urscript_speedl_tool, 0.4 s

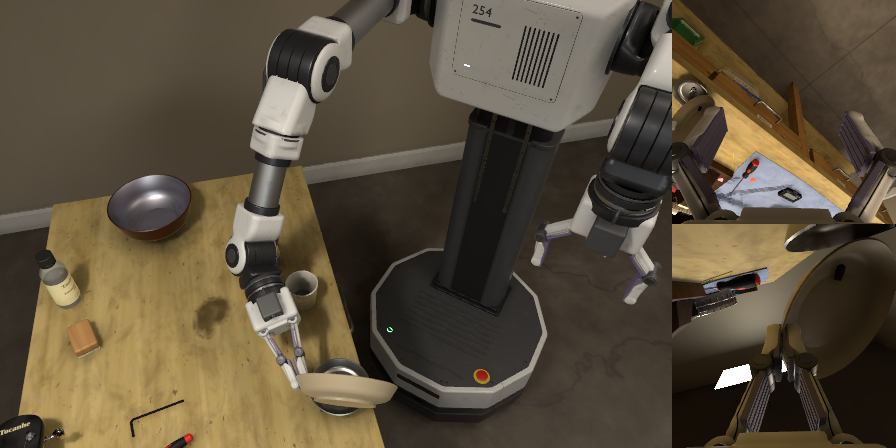R -61 756 402, 39 27 -88, 92 -18 35, 2. L 294 533 414, 0 100 0, 85 0 -53, 96. Camera 850, -1 73 69, 100 1 0

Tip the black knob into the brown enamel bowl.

speedl(in_tool([-0.001, -0.002, 0.000, 0.00, 0.00, 0.00]), a=5) # right
rq_move(255) # right
speedl(in_tool([0.000, -0.001, 0.000, 0.00, 0.00, 0.00]), a=5) # left
rq_move(0) # left
